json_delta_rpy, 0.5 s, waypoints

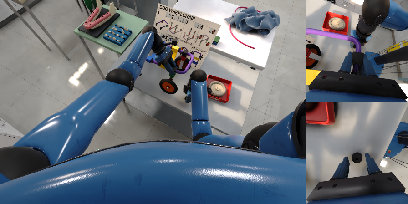R 458 -263 30, 0 0 -100, -98 22 0, 49. L 549 -162 198, -48 -54 -69, -82 56 14, 30. Base. Camera 91 -6 821, 41 -4 -91, -9 -100 0

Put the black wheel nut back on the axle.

{"right": {"position": {"x": -0.8, "y": 0.0, "z": -13.7}, "rotation": {"roll": 0.0, "pitch": -0.3, "yaw": 0.2}}, "left": {"position": {"x": 0.3, "y": 0.3, "z": 1.1}, "rotation": {"roll": 0.1, "pitch": -0.3, "yaw": 0.0}, "grip": 0.00}}
